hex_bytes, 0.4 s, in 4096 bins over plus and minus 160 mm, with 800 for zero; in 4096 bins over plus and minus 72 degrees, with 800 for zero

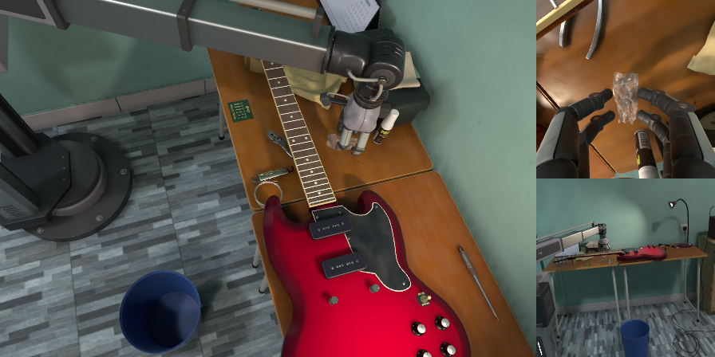R 239 733 474, 0 100 0, 16 0 99, 33, tips 18 -25 147, 18 24 146, -18 24 146, -18 -24 146. Camera 1479, 6 89 44, 100 -7 0

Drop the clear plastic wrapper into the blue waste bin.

801800884800800800BCB800800800800800800800800800800800800
